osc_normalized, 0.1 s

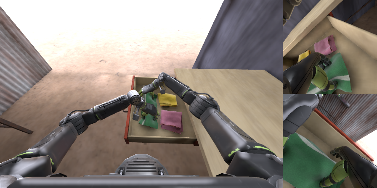R 574 -42 687, 0 2 -100, 1 100 2, 96, tips 15 -6 125, 21 105 124, 4 105 125, -13 103 122, -27 98 106. L 397 -53 690, 1 5 -100, 3 100 5, 59, tips 15 -9 124, 21 -81 125, 4 -85 125, -12 -79 122, -28 -81 109. Base. Head 0 49. Camera 99 1 1278, 66 0 -75, 0 -100 0

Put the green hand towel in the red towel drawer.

[0.002, -0.003, 0.004, 0.024, -0.002, 0.002, -1.00, 0.001, -0.006, -0.005, 0.000, 0.000, 0.000, 0.000, 0.000, 0.000, 0.000, 0.000, 0.000, -0.002, 0.008, -0.005, 0.000, -0.002, 0.006, 0.053, -0.001, -0.001, -0.21, 0.000, 0.000, 0.000, 0.003, -0.007, 0.000, 0.000, 0.000, 0.000, 0.000, -0.008, 0.000, 0.000, -0.008, 0.000, 0.000, 0.000, 0.000, 0.000, 0.000]
